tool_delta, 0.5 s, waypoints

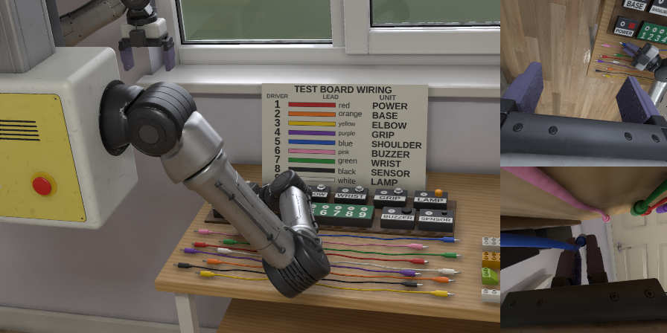R -118 928 1594, -77 51 38, -44 0 -90, 11. L -292 575 1723, 0 100 0, 96 0 -27, 94. Base. Camera 974, -4 45 89, 100 9 0

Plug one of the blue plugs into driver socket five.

R460476442459547461490 L501500500
